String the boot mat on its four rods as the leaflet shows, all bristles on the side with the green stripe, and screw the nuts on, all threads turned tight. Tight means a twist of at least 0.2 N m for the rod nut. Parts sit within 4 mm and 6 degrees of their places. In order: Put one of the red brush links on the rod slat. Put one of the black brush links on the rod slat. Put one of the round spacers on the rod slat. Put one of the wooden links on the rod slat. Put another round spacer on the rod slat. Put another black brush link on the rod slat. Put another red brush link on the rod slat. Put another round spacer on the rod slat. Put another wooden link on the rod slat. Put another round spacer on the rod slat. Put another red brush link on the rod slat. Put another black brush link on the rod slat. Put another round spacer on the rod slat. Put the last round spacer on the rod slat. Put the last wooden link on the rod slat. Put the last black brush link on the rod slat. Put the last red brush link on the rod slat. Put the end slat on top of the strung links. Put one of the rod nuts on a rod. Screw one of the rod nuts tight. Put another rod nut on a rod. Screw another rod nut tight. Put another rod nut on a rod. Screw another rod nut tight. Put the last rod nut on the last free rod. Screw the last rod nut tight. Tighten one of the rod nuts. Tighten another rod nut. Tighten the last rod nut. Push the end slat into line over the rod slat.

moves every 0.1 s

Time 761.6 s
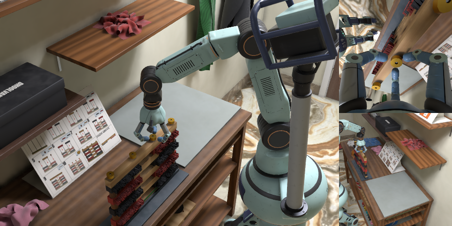C538 R481756536500600500416500555037t500473632i523513632m477513632e560656536

hold
hold
R500500500
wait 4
R499500500
R498500500t500505500i496498500m504498500
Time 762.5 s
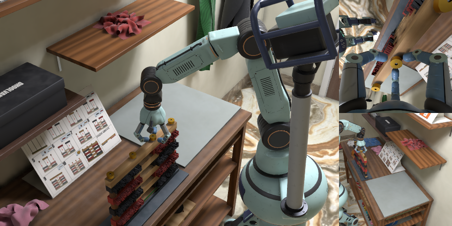C538 R481757536500600500416500555037t500473632i523513632m477513632e560656536

hold
Rm504498500
Rt500503500i496498500m504498500
Rm504498500
Rt500503500i496498500m504498500
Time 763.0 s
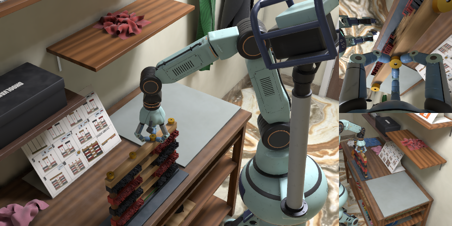C538 R481757536500600500416500555025t500479632i518510632m483510632e559656536

Rt500503500i496498500m504498500
Rt500504500i500501500m504498500
Rt500502499i496498498m504498498
Rt500508494i487493490m513493490
Rt500512491i482490486m516490486
Rt500511492i483491487
R500499500i484491489m515491488
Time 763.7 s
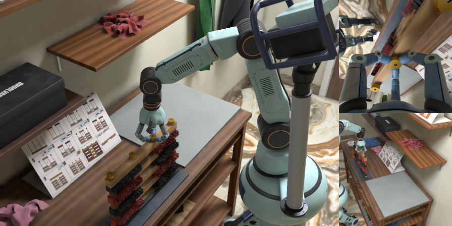C538 R481757536500600500416500555019t500482631i516508631m486508631e559656536

R500499500500505500500t500510494i485492490m515491489
R500499500500510500500
R500499500500511500500
R500499500500511500500t500511493i483493489m516490488
R500499500500512500500t500512491i480492486m517488485
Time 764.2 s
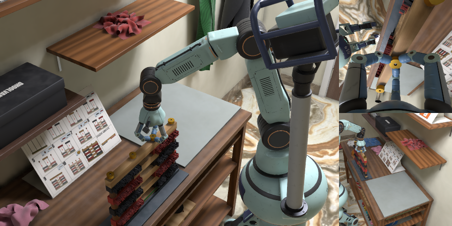C538 R481757536500600500426500567018t500482631i517506631m487509631e559656536

R500499500500512500500t500514490i478492484m519487483
R500499500500511500500t500515490i477492483m519485482
R501499500500512500500i477493483
R501499500500512500500i477494483
R500499500500511500500
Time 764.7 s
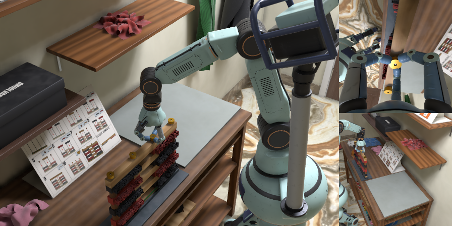C538 R481757536500600500443500582018t500483631i517505631m488511631e559656536

R500499500500509500500i476495483m517482482
R500499500500506500500
R500499500500505500500
R500499500500504500500m515481483
R500499499500504500500
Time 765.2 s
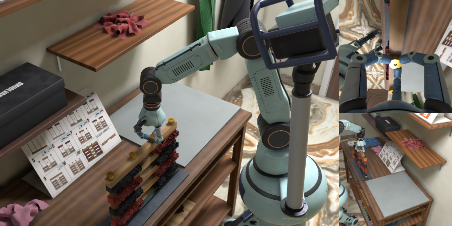C538 R481757536500600500452500588017t500482631i515508631m490512631e559656536

R500499499500505500500
R500499500500505500500i478493484m514480483
R500499500501504500500
R500499499501505500500
R500499499500505500500m513479483
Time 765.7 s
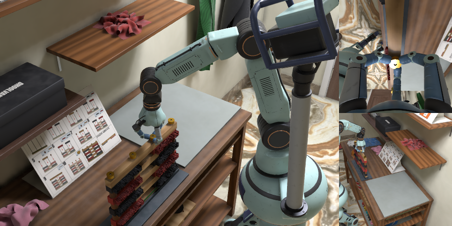C538 R481757536500600500459500591017t500482631i515508631m489512631e559656536

R500499500500505500500
R499499500500505500500
R500499499500505500500
R500500500500499500500
R500500500m513478482
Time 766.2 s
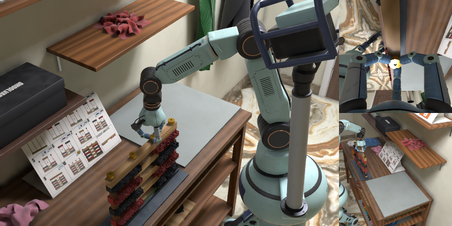C538 R481757536500600500462500592017t500482631i514509631m489511631e559656536

hold
hold
hold
R500499499501504500500
R500499498501506500500
hold
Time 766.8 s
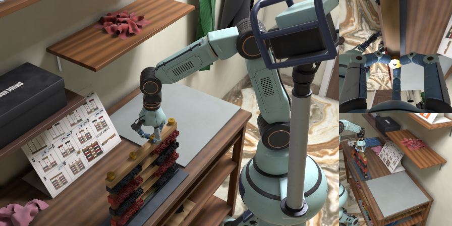C538 R481757536500600500463500593017t500482631i514509630m489510631e559656536

Rt500516489i480492485m513478482
R499499499500502500500
hold
hold
R500499499501504500500
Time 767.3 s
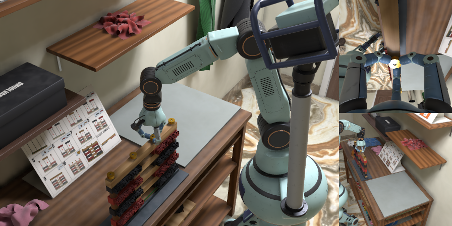C538 R481757536500600500465500594017t500482631i514509630m489510631e559656536

R500499499501506500500i481492486m512477482
R499499499500505500500
hold
hold
hold
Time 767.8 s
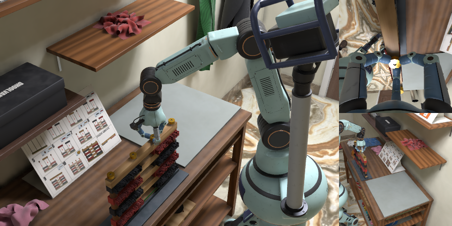C538 R481757536501600500470500595017t500481631i514509631m488510631e559656536

R499499499500504501500
R499499499500507501500
hold
R499499499501503500500m512476482
hold
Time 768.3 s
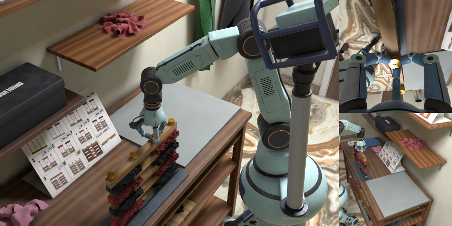C538 R481757536500600500474500597017t500481631i514508631m488510631e559656536

hold
R500500500500500500500
hold
hold
hold
R500500500500500500500t500517488i482493487m512477483
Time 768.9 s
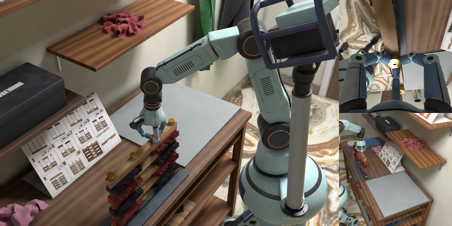C538 R481757536500600500473500596017t500481631i514508631m488509631e559656536

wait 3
Rt500516489i483493488m513479484
Rt500508495i491496495m508490493
Rt500499500i499500500m501500500
Rt500498500i502501500m498501500
Rt500496500i503503500m496501500
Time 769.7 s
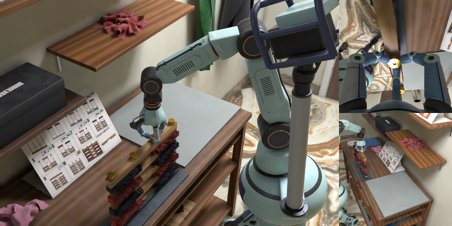C538 R481757536500600500473500596021t500479632i516508631m488510631e559656536

Rt500493500i506505500m490503500
Rt500493501i507505501m489503501
Rt500497501i505503501
Rt500500501m497501501
Rt500502500
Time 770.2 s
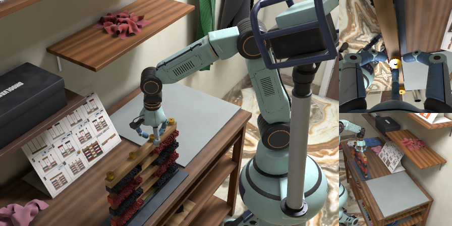C538 R481757536500600500473500596038t500472633i522513632m477513632e559656536

hold
hold
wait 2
R499494498500501500500
R498488496
R494486490500494500500
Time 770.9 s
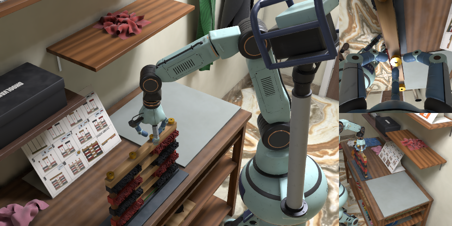C538 R481755535500600500474500597036t500474633i522513632m477513632e560655536

R488487483500485500500
R480492473500475500500
R475497465500468500500
R473500463500466500500
R475503465500468500500
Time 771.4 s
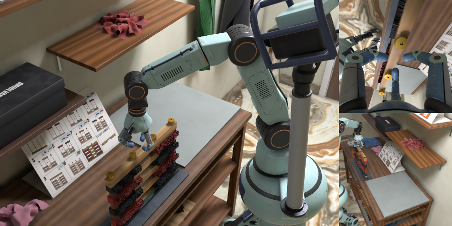C538 R468751518500600501428500569036t500474633i522513632m477513632e551659532

R483508475500477500500
R490513486500487501500
R495513494499494501500
R499510498
R500505500500499500500
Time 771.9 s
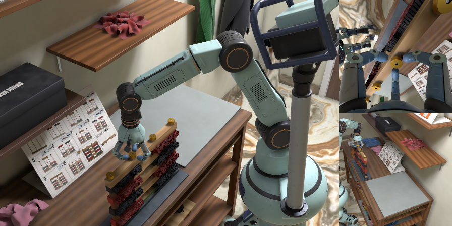C538 R465757512500600500416500555036t500474633i522513632m477513632e544663529

hold
R500500500
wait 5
R499500500
Rt500505500i497498500m504498500
hold
Ri496498500m504498500
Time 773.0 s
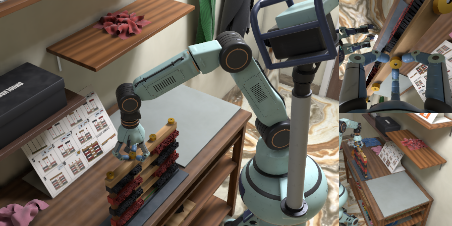C538 R464757512500600501416500554030t500478632i520512632m480512632e544663529

Rt500503500i496498500m504498500
Rt500503500i496498500m504498500
Rt500503500i496497500m504498500
Rt500503500i496497500m504497500
Rt500501499i497498498m504498498
Rt500508494i488493491m513493491
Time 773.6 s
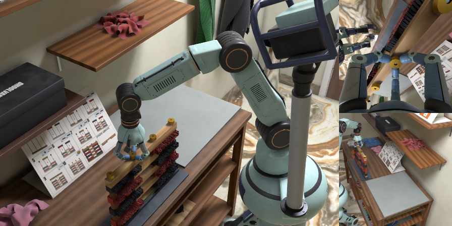C538 R464757512500600500416500554021t500481633i516510633m484509633e544663529

Rt500515489i480489483m520489482
R500500500500501500500t500516488i478488481m522488480
R500499500499505500500m521488482
R500499500499510500500t500515490i479488483
R500498500500512500500i479489483
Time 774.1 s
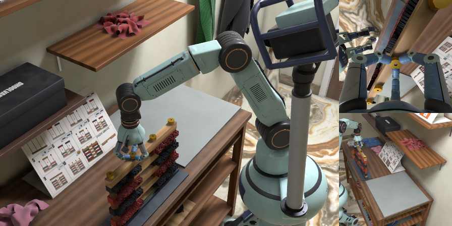C538 R464757512500600500422500563018t500483631i516507631m486509631e544663529

R500498500500511500500
R500499500500511501500
R500499500500512501500
R500498500500512500500
R500498500500512500500i477493483m518485483
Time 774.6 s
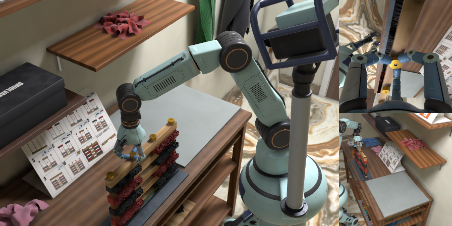C538 R464757512500600500437500578017t500484631i516505631m487511631e544663529

R500498500500511500500
R500498500500512500500i477495483m517483483
R500498501500512500500
R501498501500511500500t500513491i476497483m517481483
R501498501500509500500
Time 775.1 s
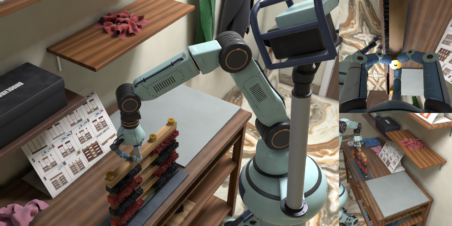C538 R464757512500600500455500589017t500484631i517503630m489513631e544663529

R501498500500506500500i475499483m515480483
R500498501500505500500
R500498501499505500500i474500483m515478482
R501500500500500500500
Ri474502483m514477482
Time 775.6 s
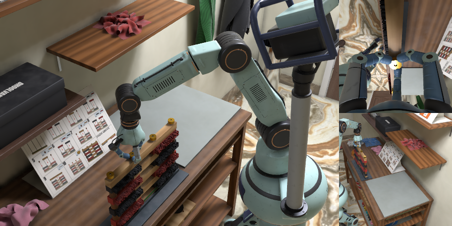C538 R464757512500600500458500591017t500484631i516503630m488513631e544663529

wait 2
Ri474503483m514476482
hold
R500499501500503500500i474504483m513475481
R501498502499506500500
R501498502499505501500i473505483m513475481
hold
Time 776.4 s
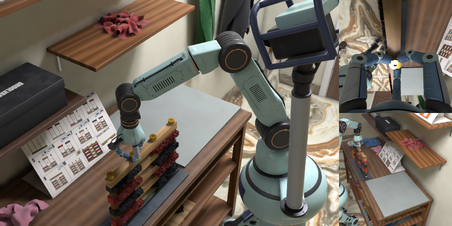C538 R464757512500600500461500592018t500483631i516503631m488512631e544663529

R501498501500502500500
Rt501516489i479497484m514476480
Ri489490489m512478483
Rt500516490i497485494m514484486
R500497499t500502498i503497504m504501497
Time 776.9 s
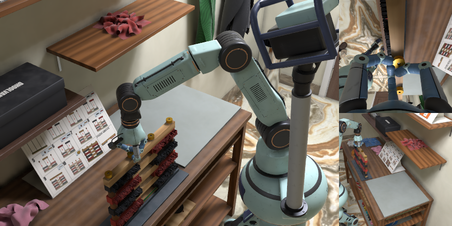C538 R464757513500600500463500593008t500488630i492510616m490494625e544663529

Rt500493502i506506508m497512505
Rt500491502i508508507m495512504
Rt500488502i512508506m492512504
Rt500491502i522507509m490511503
Ri528504511m492508502
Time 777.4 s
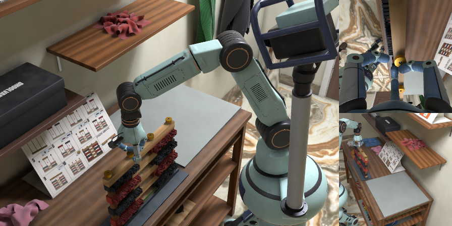C538 R464756512500600500463500593024t500476632i502517622m483508631e544663529

Ri529504512
Ri531499511
Ri531497511
Ri525498509m499500501
Ri525498510
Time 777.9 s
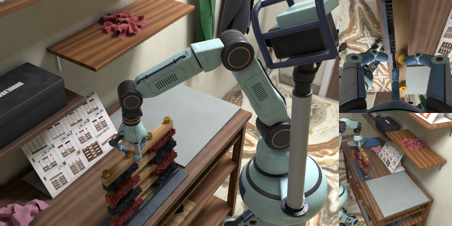C538 R465755513499600500464500593037t500473633i520518628m478513632e545662530

Ri525496510
Ri524497510
Ri524497511
Ri524496511
hold
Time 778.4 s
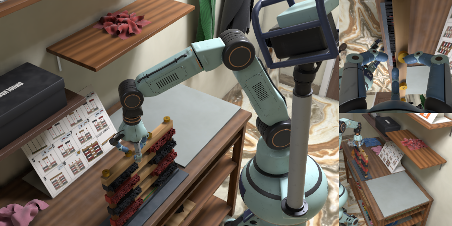C538 R465755514498600500464499593037t500473633i522517630m477513633e546662530

R498501498500500500500i525495511
Ri525494510
Ri522494507
Ri505498502
Ri485499495
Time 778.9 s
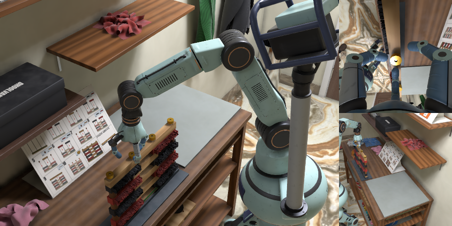C538 R464755513498600500464499593050t500473633i545510640m477513633e546662530

Ri480501493
R500500501
Ri491503497
Rt500495500i500505499m495503500
Rt500490504i506507503m492505504
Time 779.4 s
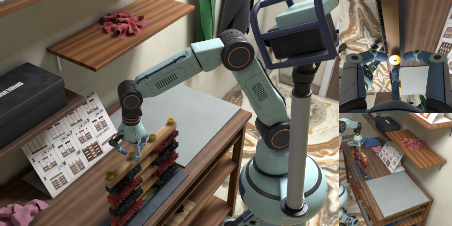C538 R464755513498600500464499593041t500471633i525514633m475514633e546662530

Rt500492504i507505504
hold
hold
hold
hold
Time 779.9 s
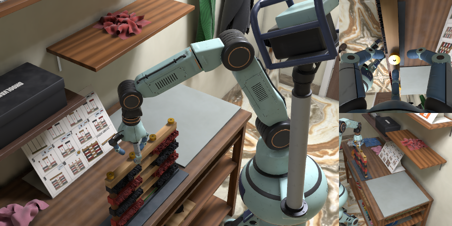C538 R464755513498600500464499593055t500465637i531518637m469518637e546662530

hold
R500501498500499499500
R499500497
R499493498500500499500
R500486499
R501484500
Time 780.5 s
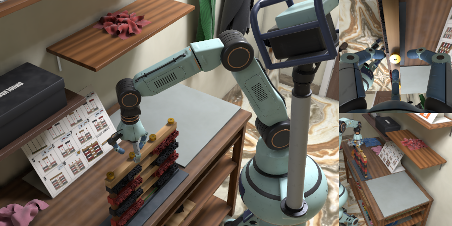C538 R464752512500600500463500593055t500465637i531518637m469518637e546662529

R500484500
R500488500
R500493500
R500496500
hold
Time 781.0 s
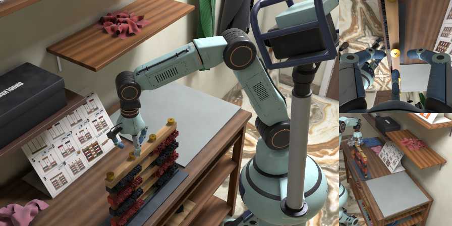C538 R464746512500600500464500593055t500465637i531518637m469518637e547661530

hold
hold
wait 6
R500503500500495500500t500506496i496498496m504498496
R500507500500489500500
R500511500500481500500i496498496m504498496
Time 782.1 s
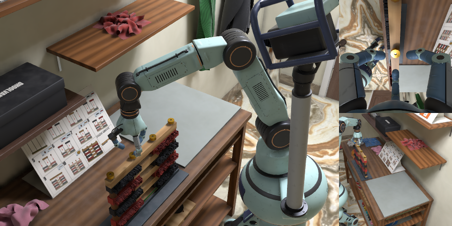C538 R464748512500600500456500590048t500469634i529516635m472516634e547661530

R500515500500474500500t500501499i496498498m504498499
R500517500500472500500m504497499
R500516500500472500500i496498500m503498500
R500512500500479501500t500498501i497498499m502498499
R500508500500486500500t500505498i490494495m510494495
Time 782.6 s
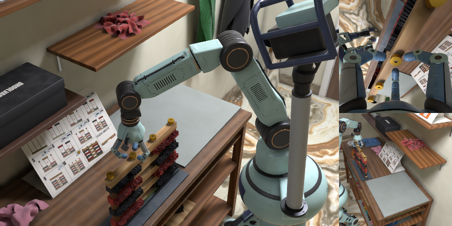C538 R464756512500600500420500560040t500470633i524514633m476513632e545663529

R500504500500493500500t500503499i499499500m501500500
Rt500509497i493496497m507496497
Rt500501500i504502502m496503502
hold
Ri505503502m495503502
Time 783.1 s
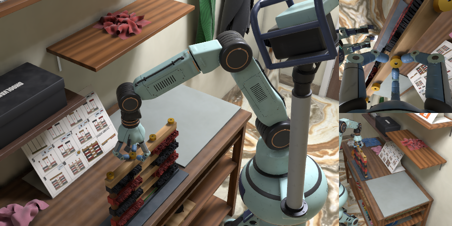C538 R464757512500600500416500554032t500475632i521512631m480512631e544663529

Ri502502501
Ri501501501
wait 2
R500500499
R499500499t500505501i496497500m504498501
R499500499
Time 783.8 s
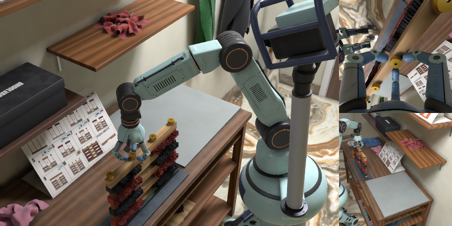C538 R464757512500600500416500555033t500476633i522512633m478513633e544663529

Ri495497499m504498500
Rt500503500i495497500m505497500
Rt500503500i495498500
Rt500503500i496498500m504497500
Rt500504500i500500499m505497500
Rt500502498i495497497m505497497
Rt500508493i487492490m513493490
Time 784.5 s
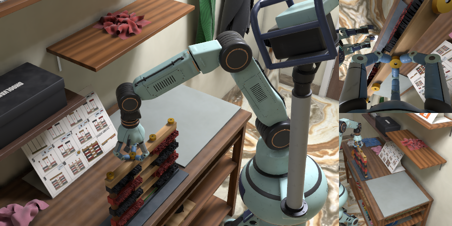C538 R464757512500600500416500555021t500481633i517510633m485509634e544663529

Rt500512490i481489486m517490485
R500500500500501500500t500512492i483490487m516491487
R500499500500505500500t500511493i483491488
R500499500500509500500m515492489
R500499500500511500500t500512492i481490486m517490487
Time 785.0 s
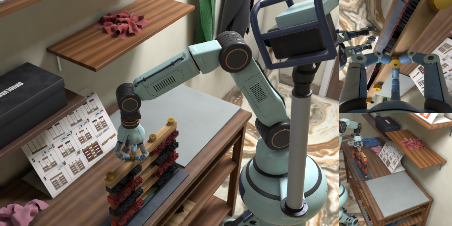C538 R464757512500600500420500560018t500482631i516508632m486509631e544663529

R500499500500512500500t500514491i479490484m519489485
R500499500500512500500t500515489i477489481m520487482
R500499500500512500500i477490482
R501498500500511500500i477491482
R501498500500511500500t500515490i477493482m519485482
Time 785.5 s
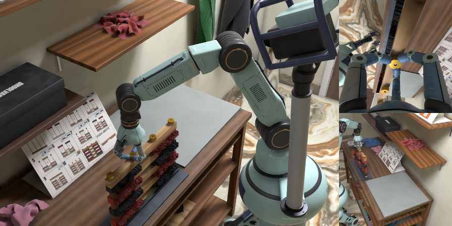C538 R464757512500600500434500575017t500483631i516505631m487510631e544663529

R501498500500512500500
R500498501500512500500
R500498501500511500500i475495482m518483482
R501498500500512500500
R501498500500512500500i475497483m517481482
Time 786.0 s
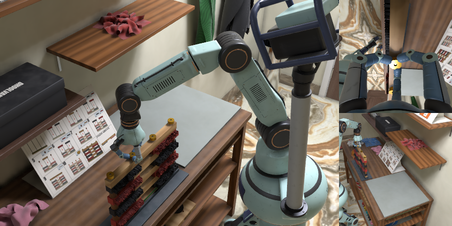C538 R464757512500600500454500589017t500484631i516503631m488513631e544663529

R501498501500512500500
R501498501500509500500i474499483m516479482
R501498501500506500500
R501498501500505500500i473501482m515477481
R501498501500505500500
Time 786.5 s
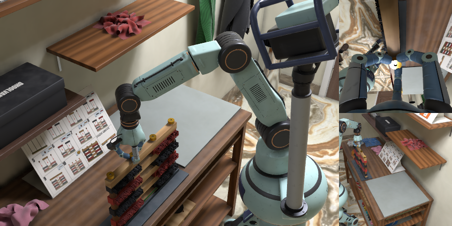C538 R464757512501600500467500594017t500483631i516502631m489514631e544663529

R501500500500499500500i473502482m514476481
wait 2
Ri473503483m514475481
hold
R500499501500502500500i473504482m513474480
R501498502500505501500
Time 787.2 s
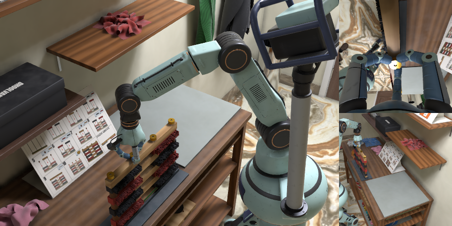C538 R464757512501600501465500594017t500483631i516502631m488513631e543663529

R501498503499506501500i472505483m513473480
hold
Rt501514490i472506482m513472479
hold
hold
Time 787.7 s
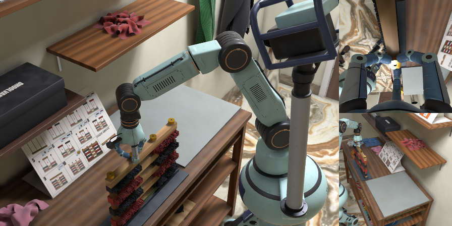C538 R464757512500600500469500595017t500483631i515503631m488512631e544663529

R501500500500500500500
Ri479497485m514475480
Rt501518489i493491494m512477483
Rt500514492i501481500m520499489
R499498499t500515492i503483503
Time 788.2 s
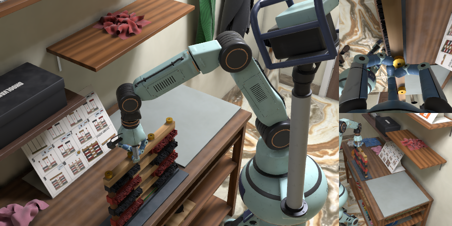C538 R464757512500600500469500595010t500488630i489511617m490494626e544663529

Rt500516490i502484501m521499488
Rt500517488i499484500m522498484
R499500500500500500500t500517487i498484498m523497482
hold
R500501500t500517486i497483496m523498480
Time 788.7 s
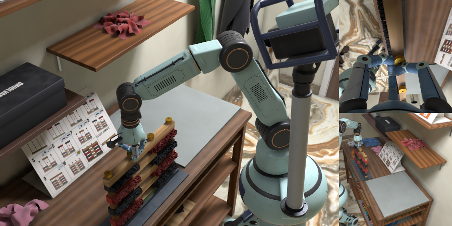C538 R464757512499600501469499595006t500490632i490509620m491495631e544663529

hold
Ri499495503m522494479
Ri500498504
Rt500512488
Ri500499503m521493480
Rt500509489i503500504m518495482
Rt500496496i515507511m505503493
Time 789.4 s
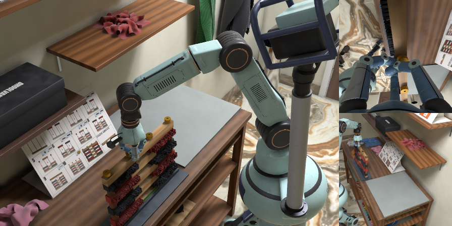C538 R464757512500600500469500595003t500495630i486493616m493501630e544663529

Rt500481501i526514515m488513501
Rt500475504i536520517m480518503
Rt500478505i535520516
Rt500490501i532518510m488507502
Ri527515509m496501500
